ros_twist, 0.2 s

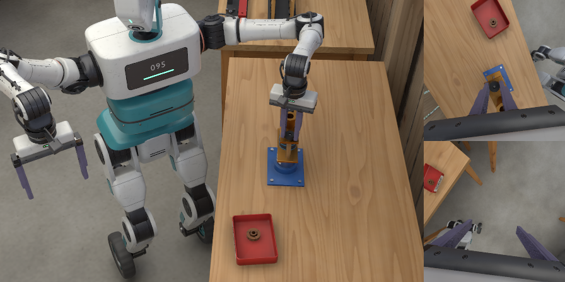R 472 -407 1193, 0 0 -100, 0 -100 0, 128. L 458 287 1030, 0 0 -100, -73 -68 0, 28. Camera 1532 -491 2301, -64 31 -70, 45 89 -2

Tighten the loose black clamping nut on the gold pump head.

right_twist: {linear: {x: 0.000, y: 0.000, z: 0.000}, angular: {x: 0.00, y: 0.00, z: 0.00}}
right_gripper: {position: 0.128}
left_twist: {linear: {x: 0.000, y: -0.002, z: -0.002}, angular: {x: 0.00, y: 0.00, z: -2.05}}
left_gripper: {position: 0.000}
